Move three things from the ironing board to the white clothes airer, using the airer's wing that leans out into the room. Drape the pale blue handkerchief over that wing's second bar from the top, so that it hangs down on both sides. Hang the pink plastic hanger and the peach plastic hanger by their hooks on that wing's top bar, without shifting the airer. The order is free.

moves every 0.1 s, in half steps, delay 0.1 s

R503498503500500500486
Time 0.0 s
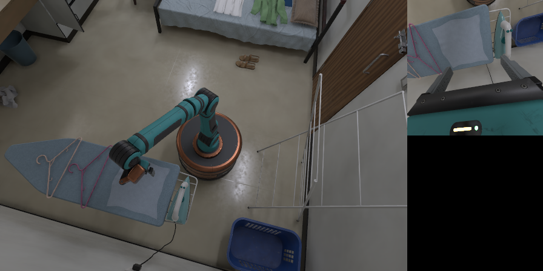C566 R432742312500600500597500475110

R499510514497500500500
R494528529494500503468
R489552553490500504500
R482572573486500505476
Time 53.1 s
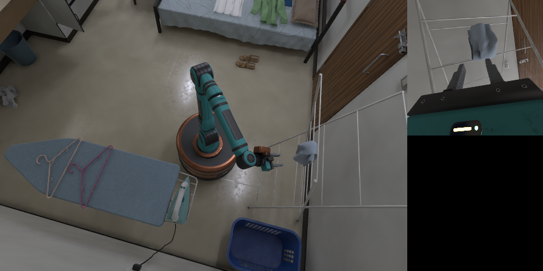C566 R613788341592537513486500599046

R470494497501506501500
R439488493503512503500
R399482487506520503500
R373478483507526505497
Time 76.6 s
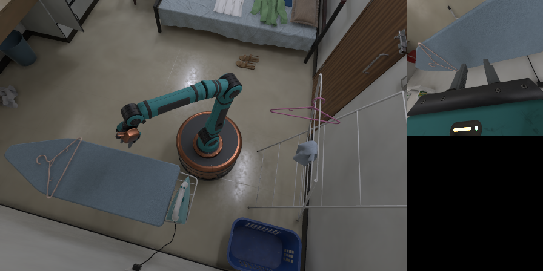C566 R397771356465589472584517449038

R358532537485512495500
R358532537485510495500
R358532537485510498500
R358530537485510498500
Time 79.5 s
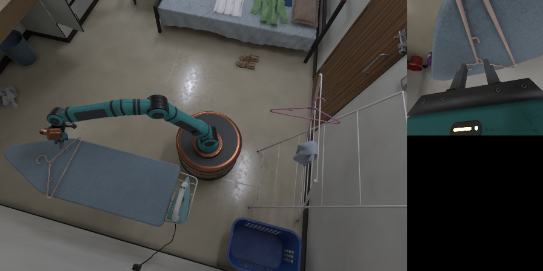C566 R280818369464583457577500436038

R471562465
R481546476
R489538485
R495534491
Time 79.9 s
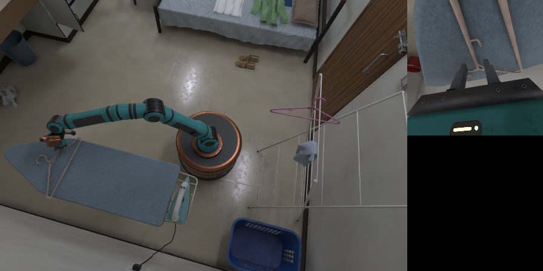C566 R274829363464583457577500436038

R497530494
R499522496
hold
R500504500
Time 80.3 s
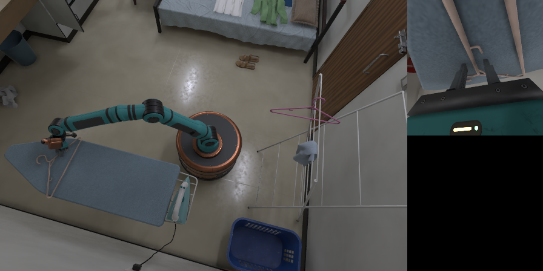C566 R274832362464583457577500436037

R500504500500500500463
hold
hold
hold
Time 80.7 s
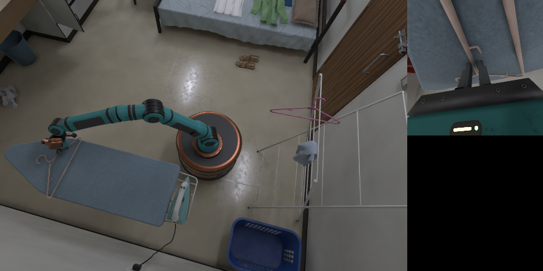C566 R274832361464583457577500436007

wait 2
R500500503
R501476504
R504446507
R509406510
R515380513
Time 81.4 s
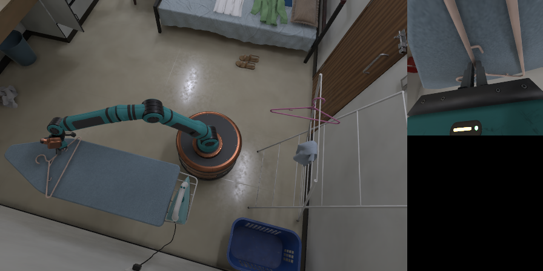C566 R274829362464583457577500436007

R514384512
R509406510
R507440507
hold
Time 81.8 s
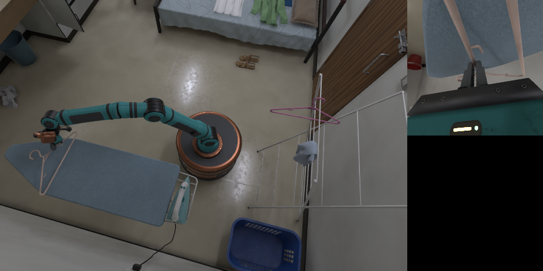C566 R275811364464583457577500436007

hold
hold
hold
R526480496
R553462490
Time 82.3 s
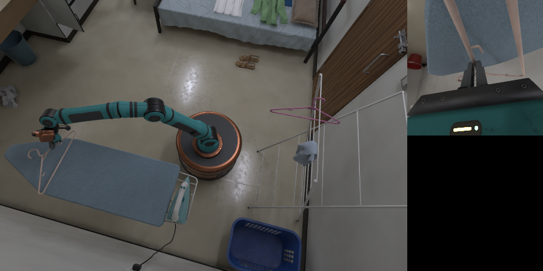C566 R276810364464583457577500436007

R587440483
R611424480
R623418478
R627414476500500503500
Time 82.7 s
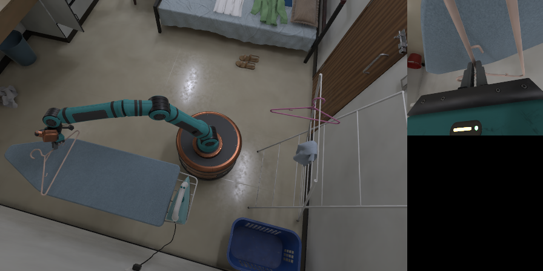C566 R286803362464583457577500436007

R630416476501500507500
R631420475502500511500
R634424475503498516500
R636430474505498517500
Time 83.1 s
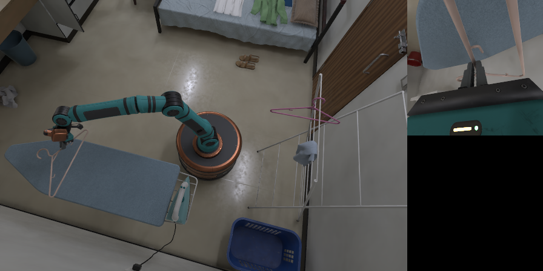C566 R308789357460582458577504436007

R637436473505498517500
R640442473505498520500
R643448473505496520500
R646452473505496520500
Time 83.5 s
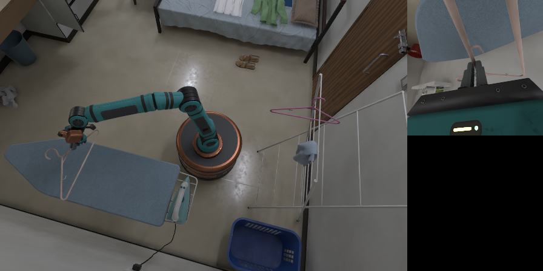C566 R327781353454579460577513437007

R646456473505494520500
R646460473503494521500
R647462472505492523500
R647464472505492523500
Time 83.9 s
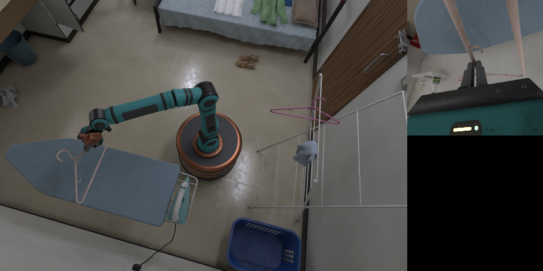C566 R349774348446574461576523439007

R649468470505490523500
R649470470503488524500
R649472470503486524500
R650472469504486526500
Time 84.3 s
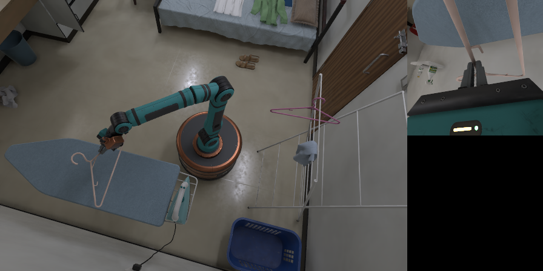C566 R375769342437567459575536444007

R650472469504484526500
R649472467502482526500
R650472469502480526500
R649472467499480525500
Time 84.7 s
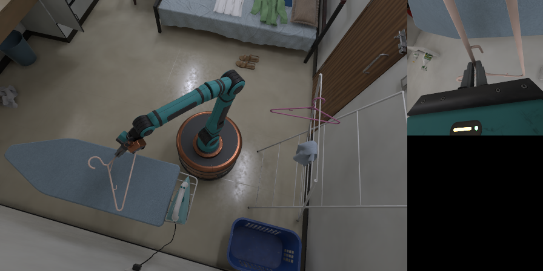C566 R396765338432559456573547451007

R650472466500478527500
R650472466499476525500
R650472466497474527500
R650472466497472527500
